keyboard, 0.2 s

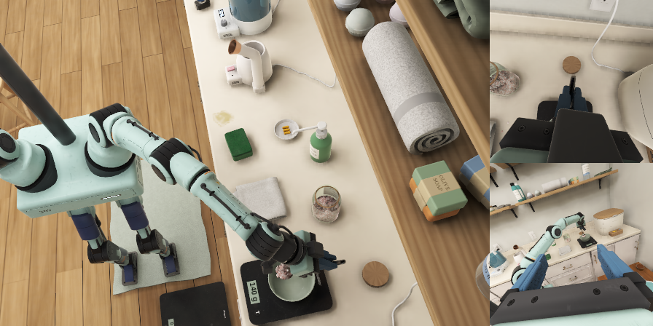R -693 844 444, 98 18 2, 1 10 -100, 94. L 97 1123 384, 66 75 3, 3 0 -100, 9. Camera 1258, -8 85 52, 100 10 0

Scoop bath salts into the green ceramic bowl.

L> a1 r4 s3 l4 x9
